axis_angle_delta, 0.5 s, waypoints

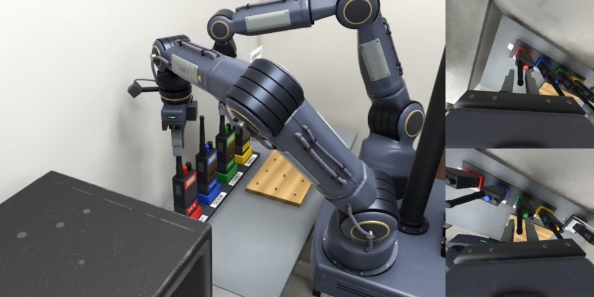R 489 -38 246, 0 0 -100, 50 -86 0, 23. L 489 191 246, 0 0 -100, 39 -92 0, 23. Base. Camera 17 915 763, 38 -77 -52, -89 -45 1

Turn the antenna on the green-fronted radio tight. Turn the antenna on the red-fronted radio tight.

right position: -0.8 0.1 6.2; rotation: -0.01 0.02 1.00 1.8; gripper: 6.0
left position: -0.9 0.0 6.1; rotation: -0.02 0.00 1.00 2.0; gripper: 6.0
base: 0.0 0.0 0.0
